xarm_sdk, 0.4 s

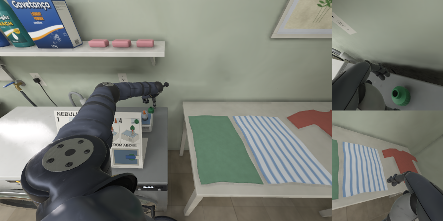R 520 -264 385, 0 0 -100, 100 0 0, 96, tips 15 -12 123, 24 105 124, 6 106 125, -10 40 66, -21 39 60. L 561 617 74, 0 0 -100, -3 -100 0, 73, tips 15 -3 125, 24 -90 126, 6 -90 125, -10 -40 66, -21 -39 59. Base. Head 42 42. Camera 112 56 647, 55 50 -67, 67 -74 0
right.set_servo_cartesian([519.8, -264.0, 385.0, -180.0, 0.0, 90.0])
right.set_gripper_position(850)
right.move_thumb(15.0, -12.3, 123.0)
right.move_index(23.9, 105.4, 124.4)
right.move_middle(6.1, 106.3, 125.3)
right.move_ring(-10.0, 40.1, 66.0)
right.move_little(-21.2, 39.1, 60.0)
left.set_servo_cartesian([560.5, 617.2, 74.3, -180.0, 0.1, -1.5])
left.set_gripper_position(644)
left.move_thumb(15.0, -2.7, 124.6)
left.move_index(23.8, -90.2, 125.7)
left.move_middle(6.4, -90.5, 125.1)
left.move_ring(-9.6, -40.1, 66.1)
left.move_little(-21.1, -39.3, 59.3)
base.move(0.0, 0.0, 0.0)
head.move(41.9, 41.9)

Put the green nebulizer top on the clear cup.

right.set_servo_cartesian([519.8, -264.1, 384.9, -180.0, 0.0, 90.0])
right.move_thumb(14.9, -12.0, 123.1)
right.move_index(23.1, 105.6, 124.3)
right.move_middle(5.9, 106.3, 125.3)
right.move_ring(-10.7, 40.0, 66.1)
right.move_little(-20.5, 38.4, 60.3)
left.set_servo_cartesian([559.0, 618.6, 44.2, -180.0, 0.0, -1.4])
left.set_gripper_position(546)
left.move_thumb(15.1, -8.5, 124.7)
left.move_index(23.8, -85.1, 125.7)
left.move_middle(6.4, -82.2, 125.1)
left.move_ring(-9.7, -40.8, 65.6)
left.move_little(-21.6, -39.3, 58.6)
base.move(0.1, 0.0, 0.0)
